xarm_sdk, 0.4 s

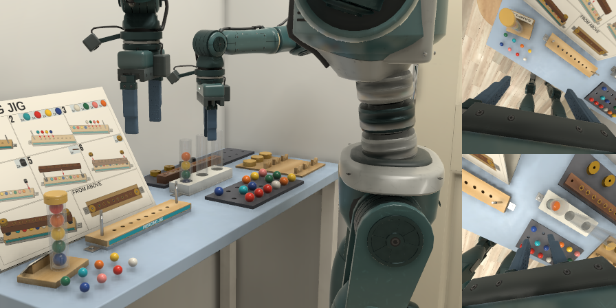R 372 -256 154, 0 0 -100, 39 -92 0, 35. L 399 122 250, 0 0 -100, 0 -100 0, 110. Base. Camera 48 1101 431, 19 -95 -23, -98 -20 0
right.set_servo_cartesian([371.6, -256.3, 154.4, 179.8, 0.0, 23.0])
right.set_gripper_position(273)
left.set_servo_cartesian([398.6, 122.1, 249.7, -180.0, 0.0, 0.1])
left.set_gripper_position(850)
base.move(0.0, 0.0, 0.0)

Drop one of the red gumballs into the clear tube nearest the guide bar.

right.set_servo_cartesian([292.4, -221.8, 101.1, 180.1, 0.1, 23.0])
left.set_servo_cartesian([398.6, 122.0, 249.8, -180.0, 0.0, 0.1])
base.move(-0.1, -0.1, 0.0)
